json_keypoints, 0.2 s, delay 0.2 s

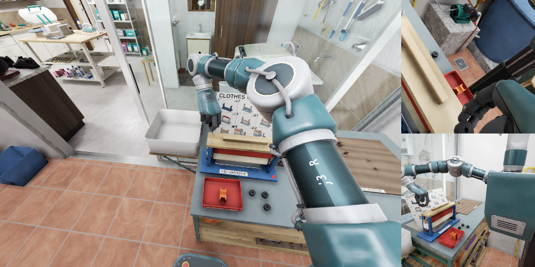R 558 27 241, 1 1 -100, -89 -47 -1, 18, tips 15 30 124, 24 63 125, 7 63 125, -10 42 56, -22 42 51. Base. Camera 135 11 623, 69 10 -72, 14 -99 0
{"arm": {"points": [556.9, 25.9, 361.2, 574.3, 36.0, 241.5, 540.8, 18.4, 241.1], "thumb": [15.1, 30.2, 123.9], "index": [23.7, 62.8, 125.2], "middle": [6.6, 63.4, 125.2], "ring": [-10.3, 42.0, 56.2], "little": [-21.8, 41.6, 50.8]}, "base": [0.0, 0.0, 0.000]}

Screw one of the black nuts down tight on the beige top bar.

{"arm": {"points": [562.1, 22.6, 336.1, 573.0, 29.1, 216.2, 552.6, 18.4, 216.0], "thumb": [16.3, 41.1, 121.0], "index": [22.7, 57.2, 123.8], "middle": [6.4, 57.1, 123.0], "ring": [-10.5, 42.3, 56.1], "little": [-21.1, 40.8, 51.4]}, "base": [0.0, -0.1, 0.000]}
